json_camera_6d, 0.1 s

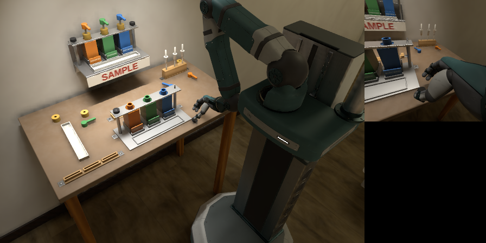R 61 -39 1268, -61 57 55, 2 -68 74, 45, tips 15 17 125, 21 77 125, 4 77 125. Base. Camera 1720, 2 -74 -67
{"arm": {"position": [0.061, -0.039, 1.268], "rotation": [-0.791, -0.461, -0.402, 0.021, -0.677, 0.736], "gripper": 0.045, "thumb": [0.015, 0.017, 0.125], "index": [0.021, 0.077, 0.125], "middle": [0.004, 0.077, 0.125]}, "base": [0.000, 0.000, 0.000]}

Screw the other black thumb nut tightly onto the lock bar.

{"arm": {"position": [0.061, -0.031, 1.274], "rotation": [-0.781, -0.476, -0.404, 0.031, -0.676, 0.736], "gripper": 0.045, "thumb": [0.015, 0.017, 0.125], "index": [0.021, 0.077, 0.125], "middle": [0.004, 0.076, 0.125]}, "base": [0.000, 0.000, 0.001]}
